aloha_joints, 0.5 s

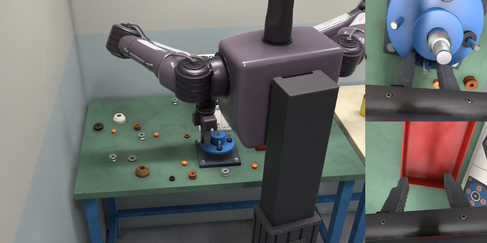R joints 106 55 -125 139 -69 -10 -103, 294 -198 112, 0 0 -100, 100 5 0, 51. L joints 96 30 -121 127 -64 -12 -89, 309 104 71, 0 0 -100, -100 4 0, 30. Torso joints 802. Base. Camera -929 546 1047, 79 -23 -56, -29 -96 -2
[1.678, 0.517, -2.111, 2.209, -1.120, -0.206, -1.560, 0.27, 1.844, 0.955, -2.176, 2.422, -1.198, -0.176, -1.803, 0.46, 0.802, 0.000, 0.000, 0.000]

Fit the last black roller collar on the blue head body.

[1.718, 0.590, -2.104, 2.257, -1.142, -0.182, -1.551, 0.34, 1.844, 0.954, -2.175, 2.423, -1.199, -0.175, -1.800, 0.46, 0.802, 0.000, 0.000, 0.000]
